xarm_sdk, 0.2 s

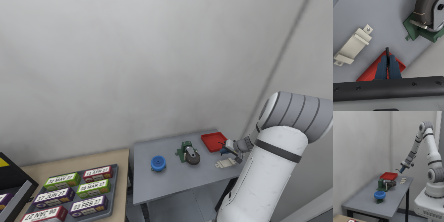R 488 -243 135, 45 28 -85, 33 83 45, 5. Camera 13 146 744, 86 -3 -52, -4 -100 0
arm.set_servo_cartesian([488.0, -243.4, 135.0, 151.8, 16.4, 149.4])
arm.set_gripper_position(40)

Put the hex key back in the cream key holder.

arm.set_servo_cartesian([478.8, -265.3, 125.8, 149.2, 9.0, 125.6])
arm.set_gripper_position(0)
